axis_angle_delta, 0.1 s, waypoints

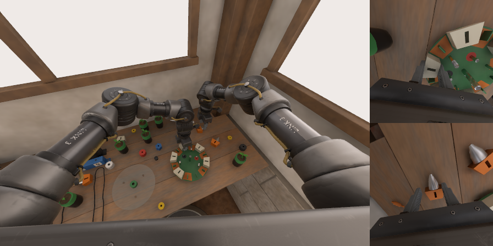R 646 -151 881, 0 0 -100, -97 -25 0, 50. L 492 -15 876, 0 0 -100, -95 -32 -1, 31. Base. Head -3 50. Camera 127 -3 1525, 64 -3 -77, -5 -100 0

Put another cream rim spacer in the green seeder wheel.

right position: 0.0 0.0 0.1; rotation: -0.32 -0.66 -0.68 0.2
left position: 0.0 0.0 -0.1; rotation: -0.05 0.44 -0.90 0.9; gripper: 0.0
base: 0.0 0.0 0.0
head: 0.1 0.0
